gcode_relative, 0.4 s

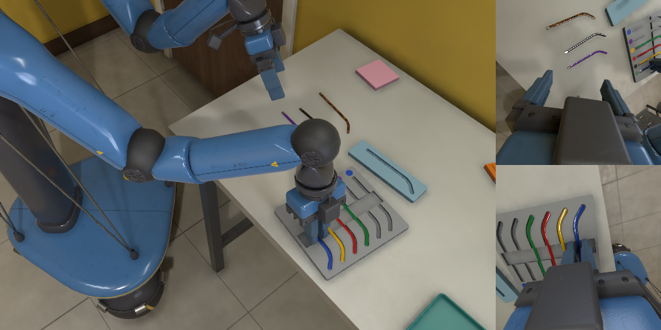R 633 -355 20, 11 -17 -98, -83 -56 0, 14. L 560 -44 110, 36 -20 -91, -4 -98 20, 94. Camera 514 -757 784, -1 59 -81, 100 2 0

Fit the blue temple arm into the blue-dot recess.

T1 G91 G1 X0.2 Y0.0 Z-0.5 A0.0 B0.0 C0.0 S0.0
T2 G91 G1 X0.0 Y0.1 Z0.0
